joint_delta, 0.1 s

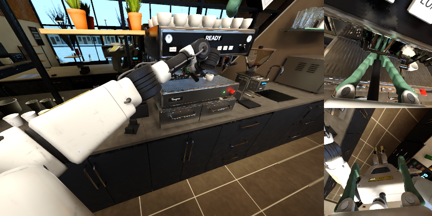R joints 166 2 -124 63 57 115 -72, 354 -20 651, 0 0 -100, 0 -100 0, 124. L joints 106 1 -62 35 -48 -76 -55, 868 236 425, 73 54 -42, 66 -72 20, 11. Torso joints 578. Camera 109 42 611, 74 39 -54, 47 -88 0

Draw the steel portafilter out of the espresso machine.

R500500500500501500500500 L499502501506496499502489
